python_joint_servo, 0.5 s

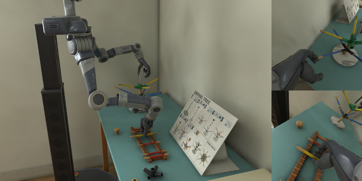R joints 57 33 -67 62 61 -88 -98, 400 -259 30, -11 -12 -99, -9 99 -11, 6, tips 15 36 124, 24 56 125, 6 56 125, -10 40 63, -21 40 56. L joints 56 58 -53 51 73 -86 -39, 523 395 203, -31 -19 -93, -86 48 19, 43, tips 15 -18 125, 24 -76 125, 6 -76 125, -10 -40 66, -21 -39 60. Torso joints 690. Base. Camera 158 -1484 718, 15 94 -32, 99 -17 -3
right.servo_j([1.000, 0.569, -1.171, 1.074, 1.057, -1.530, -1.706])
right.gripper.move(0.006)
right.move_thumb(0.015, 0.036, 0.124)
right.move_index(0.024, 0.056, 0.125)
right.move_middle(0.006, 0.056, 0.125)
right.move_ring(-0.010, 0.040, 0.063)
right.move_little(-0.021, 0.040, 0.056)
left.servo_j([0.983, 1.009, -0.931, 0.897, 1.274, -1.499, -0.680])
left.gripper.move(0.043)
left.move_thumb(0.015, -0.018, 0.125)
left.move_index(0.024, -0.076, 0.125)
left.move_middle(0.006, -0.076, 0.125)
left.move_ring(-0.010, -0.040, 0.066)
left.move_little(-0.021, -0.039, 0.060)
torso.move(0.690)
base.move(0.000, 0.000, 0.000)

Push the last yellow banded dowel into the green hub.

right.servo_j([1.036, 0.583, -1.157, 1.204, 1.058, -1.631, -1.628])
right.gripper.move(0.000)
right.move_thumb(0.016, 0.045, 0.121)
right.move_index(0.023, 0.052, 0.124)
right.move_middle(0.006, 0.052, 0.123)
right.move_ring(-0.010, 0.041, 0.059)
right.move_little(-0.021, 0.040, 0.053)
left.move_little(-0.021, -0.039, 0.059)
